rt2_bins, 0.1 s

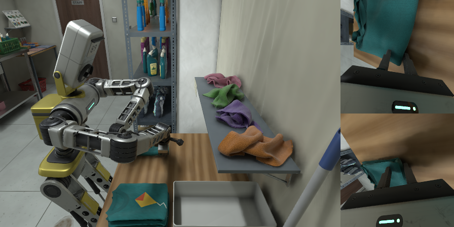R 443 24 856, 0 47 -88, -1 -88 -47, 34. L 293 19 857, 25 45 -86, 0 -88 -47, 33. Base. Camera 497 -945 1559, -2 89 -45, 100 2 -1

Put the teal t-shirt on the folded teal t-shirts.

0 128 128 128 128 128 128 187 128 128 128 128 128 128 187 128 128 128
